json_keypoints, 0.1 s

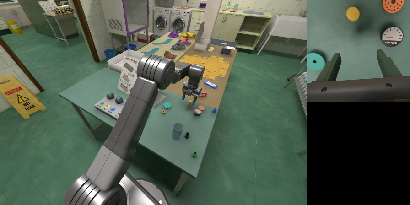R 64 -693 105, 0 0 -100, -100 -2 0, 65. Base. Head -52 45. Camera -121 -68 696, 43 -56 -71, -79 -62 0
{"arm": {"points": [63.6, -693.1, 224.9, 106.8, -692.1, 105.1, 21.6, -693.7, 104.7]}, "base": [0.0, 0.0, 0.000], "head": [-0.908, 0.787]}

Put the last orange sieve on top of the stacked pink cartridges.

{"arm": {"points": [26.9, -731.2, 205.0, 69.8, -730.8, 85.1, -15.4, -732.3, 84.9]}}
